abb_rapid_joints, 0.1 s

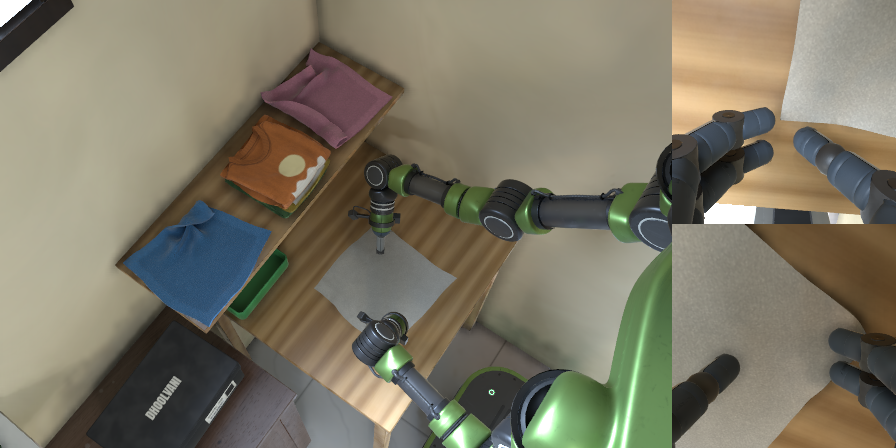R joints 0 36 37 33 -95 54, 610 -159 833, 0 0 -100, 53 -85 0, 56, tips 0 -37 145, 12 36 147, -12 36 147. L joints -12 -5 97 39 -83 101, 425 79 852, 0 0 -100, 1 -100 0, 12, tips 0 15 146, 12 -14 146, -12 -14 146. Torso joints 738. Base. Camera 204 497 2493, 29 -34 -90, -81 -58 -4
T_ROB_R: MoveAbsJ [-0.1,35.7,36.6,33.4,-94.8,54.4], vmax, fine, tool0;
T_ROB_R: g_MoveTo 56.1;
T_ROB_R: Set_thumb [0.0,-37.1,145.3];
T_ROB_R: Set_index [11.5,36.0,146.8];
T_ROB_R: Set_middle [-11.5,36.4,146.6];
T_ROB_L: MoveAbsJ [-11.8,-5.0,97.0,39.2,-83.3,100.6], vmax, fine, tool0;
T_ROB_L: g_MoveTo 11.7;
T_ROB_L: Set_thumb [0.0,14.8,145.7];
T_ROB_L: Set_index [11.5,-14.2,146.5];
T_ROB_L: Set_middle [-11.5,-13.6,146.4];
Set_torso [737.6];
Set_base [0.0,0.0,0.0];

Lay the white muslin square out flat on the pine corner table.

T_ROB_R: MoveAbsJ [-0.1,31.0,46.5,35.2,-96.8,61.0], vmax, fine, tool0;
T_ROB_R: g_MoveTo 56.4;
T_ROB_R: Set_thumb [0.0,-37.3,145.3];
T_ROB_R: Set_index [11.5,36.0,146.3];
T_ROB_R: Set_middle [-11.5,36.4,146.1];
T_ROB_L: g_MoveTo 11.9;
T_ROB_L: Set_thumb [0.0,15.6,144.9];
T_ROB_L: Set_index [11.5,-14.0,147.2];
T_ROB_L: Set_middle [-11.5,-14.5,146.2];
